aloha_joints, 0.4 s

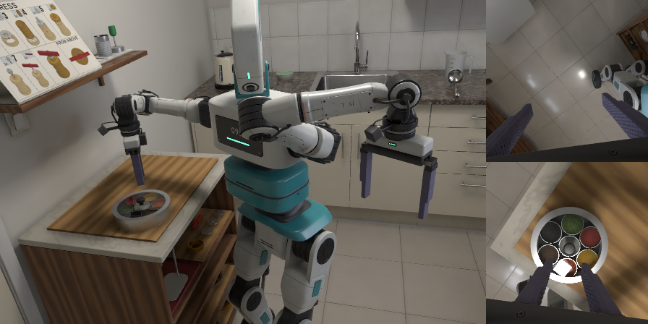R joints 93 74 -73 127 103 -105 85, 338 -313 165, 0 0 -100, -52 -85 0, 52. L joints 120 2 61 117 50 98 51, 138 507 288, 0 0 -100, 0 -100 0, 128. Torso joints 375. Base. Camera 909 885 811, -59 -68 -44, -72 69 -9
[2.101, 0.026, 1.070, 2.037, 0.879, 1.703, 0.892, 1.00, 1.627, 1.299, -1.281, 2.209, 1.791, -1.833, 1.487, 0.41, 0.375, 0.000, 0.000, 0.000]

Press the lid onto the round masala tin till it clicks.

[2.101, 0.026, 1.070, 2.037, 0.878, 1.703, 0.892, 1.00, 1.643, 1.288, -1.265, 2.234, 1.826, -1.850, 1.530, 0.41, 0.375, 0.000, 0.000, 0.000]
